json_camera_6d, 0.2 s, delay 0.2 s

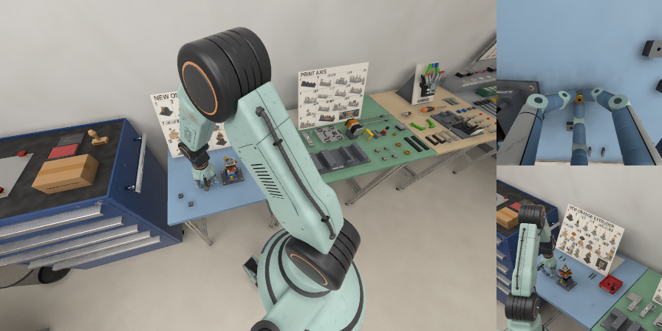R -181 81 754, 0 57 82, -98 -17 12, 11, tips 0 -13 146, 12 7 146, -11 7 146. Base. Camera 678, 0 -58 -82
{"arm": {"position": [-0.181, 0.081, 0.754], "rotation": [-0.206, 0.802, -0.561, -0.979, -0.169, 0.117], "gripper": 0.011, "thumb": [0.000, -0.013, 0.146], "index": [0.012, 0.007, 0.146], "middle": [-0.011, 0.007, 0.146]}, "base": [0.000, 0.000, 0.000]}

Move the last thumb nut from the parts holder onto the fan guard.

{"arm": {"position": [-0.180, 0.069, 0.738], "rotation": [-0.206, 0.802, -0.561, -0.979, -0.169, 0.117], "gripper": 0.000, "thumb": [0.000, -0.009, 0.144], "index": [0.005, 0.003, 0.143], "middle": [-0.004, 0.003, 0.143]}, "base": [0.000, 0.000, 0.000]}
